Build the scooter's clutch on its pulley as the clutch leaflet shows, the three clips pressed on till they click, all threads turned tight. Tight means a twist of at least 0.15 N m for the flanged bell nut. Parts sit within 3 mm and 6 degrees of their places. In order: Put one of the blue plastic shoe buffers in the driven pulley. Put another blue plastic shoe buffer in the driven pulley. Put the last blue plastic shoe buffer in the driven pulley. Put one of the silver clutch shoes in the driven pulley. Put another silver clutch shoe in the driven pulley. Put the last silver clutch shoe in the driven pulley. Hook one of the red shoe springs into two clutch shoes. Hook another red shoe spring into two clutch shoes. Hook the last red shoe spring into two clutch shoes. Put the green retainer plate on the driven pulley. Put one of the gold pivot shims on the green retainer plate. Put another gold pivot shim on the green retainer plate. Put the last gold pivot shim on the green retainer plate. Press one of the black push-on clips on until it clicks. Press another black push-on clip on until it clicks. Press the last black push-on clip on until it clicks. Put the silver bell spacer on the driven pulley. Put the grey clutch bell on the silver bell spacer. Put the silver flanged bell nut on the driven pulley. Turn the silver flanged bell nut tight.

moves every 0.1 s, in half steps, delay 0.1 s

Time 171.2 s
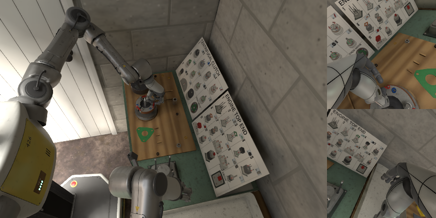C555 R507681286500600500600500507104t509490633i525612635m507613635r489613631e478641198 L489729416477597492403478513004t517464622i519435624m507453580r489457571e403634454

L500528502500498502500
L500532500
L500522498
L498510498t500500501
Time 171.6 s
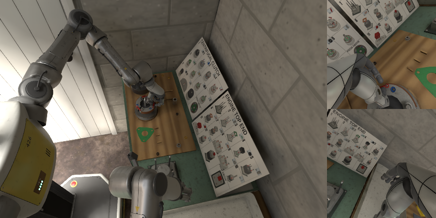C555 R507681286500600500600500507104t509490633i525612635m507613635r489613631e478641198 L490735417476597491403477512003t517464622i519435624m507453580r489457571e406637454

L498502498502500498500
hold
Lt500501500
Lt500498500i500502500
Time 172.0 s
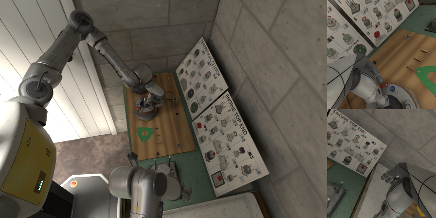C555 R507681286500600500600500507104t509490633i525612635m507613635r489613631e478641198 L490736417477597492403478512003t517464622i519435624m507453580r489457571e405637454

Lt501495500i501506500
hold
Lt501495500i501506500
Lt500498500
Lt500497499i500503498m500500499
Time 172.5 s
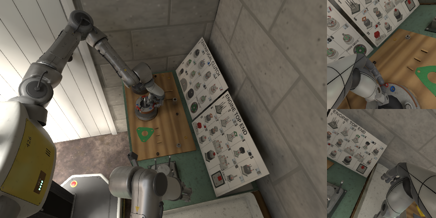C555 R507681286500600500600500507104t509490633i525612635m507613635r489613631e478641198 L490736417477597492403478512000t518459623i520440625m507453580r489457571e405637454

Lt500495497i500505496m500500497r500500497
Lm500500496
Lt501493498i501506498r500500497
L498498498t501493498m500500497r500500497
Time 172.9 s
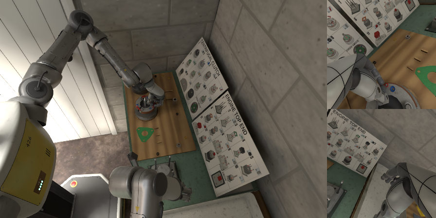C555 R507681286500600500600500507104t509490633i525612635m507613635r489613631e478641198 L490736417477597492403478512000t518459622i519441623m507453577r489457568e405637454

L498500498t501495499i501504499m500500497r500500497
L498502498m500500497r500499497
L496504497m500499498e512500497
L496506497
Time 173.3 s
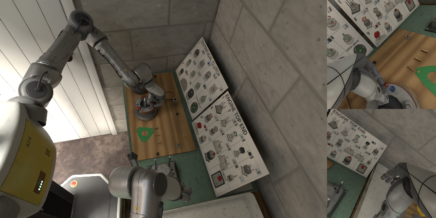C555 R507681286500600500600500507104t509490633i525612635m507613635r489613631e478641198 L490736417477597492403478512000t518459623i520441624m507453573r489456565e406637454

Lr500499500
L496504499t500494498i500504498m500500499
L498502500t500493497m500500498r500499499
Lt501493497i501505498m500500497r500499498
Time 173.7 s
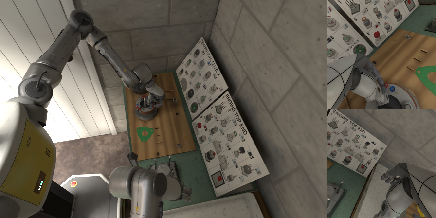C555 R507681286500600500600500507104t509490633i525612635m507613635r489613631e478641198 L490736417477597492403478512000t518459623i519441624m507452572r489455564e406636454

L498500500t501492497r500499497
Lt501492497m500499498
Lt501492498m500499498r500499498
hold
